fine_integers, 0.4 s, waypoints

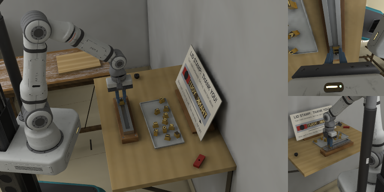R 382 190 68, 1 0 -100, -95 -32 -1, 17. Camera 725 -1154 1242, -13 75 -64, 99 13 -5
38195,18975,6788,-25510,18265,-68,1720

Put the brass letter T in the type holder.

38494,18105,6201,-25510,18272,-66,0
